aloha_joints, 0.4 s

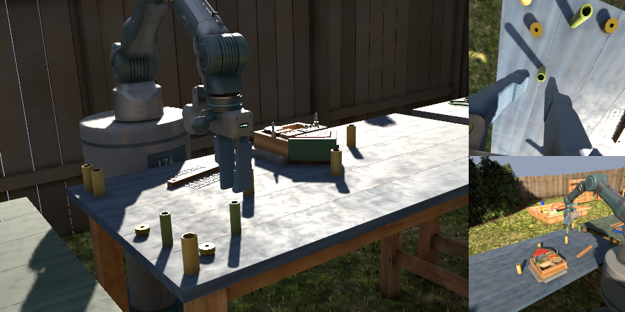R joints 21 53 66 0 60 -99, 681 -252 863, 0 -1 -100, -98 21 0, 33. Torso joints 126. Base. Camera 1367 -916 1191, -68 68 -28, 71 70 -5
[0.368, 0.925, 1.160, -0.006, 1.050, -1.726, 0.37, 0.126, 0.000, 0.000, 0.000]

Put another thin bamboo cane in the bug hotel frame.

[0.368, 0.943, 1.164, -0.007, 1.029, -1.726, 0.37, 0.126, 0.000, 0.000, 0.000]
